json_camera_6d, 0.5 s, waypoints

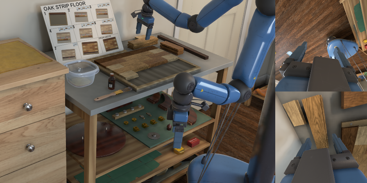R 31 -336 2327, -16 83 54, 65 50 -58, 74. L 145 169 1457, -7 89 45, 7 -45 89, 94. Base. Camera 1626, 7 -89 -45
{"right": {"position": [0.031, -0.336, 2.327], "rotation": [0.746, -0.257, 0.614, 0.646, 0.501, -0.575], "gripper": 0.074}, "left": {"position": [0.145, 0.169, 1.457], "rotation": [-0.995, -0.092, 0.027, 0.066, -0.446, 0.892], "gripper": 0.094}, "base": [0.000, 0.000, 0.000]}

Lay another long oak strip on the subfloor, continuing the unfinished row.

{"right": {"position": [0.032, -0.342, 2.342], "rotation": [0.746, -0.259, 0.614, 0.642, 0.523, -0.560], "gripper": 0.074}, "left": {"position": [0.145, 0.169, 1.457], "rotation": [-0.995, -0.092, 0.027, 0.065, -0.446, 0.893], "gripper": 0.094}, "base": [0.000, 0.000, -0.001]}
